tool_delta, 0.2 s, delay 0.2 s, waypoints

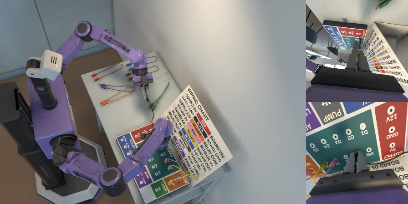R 120 1390 607, -1 100 0, -29 0 96, 10. L 47 1260 821, 23 71 -67, 95 0 32, 10. Base. Camera 1454, 5 84 53, 100 -6 0

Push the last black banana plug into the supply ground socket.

R502501500499502500490 L500500500500502500490 B500500500
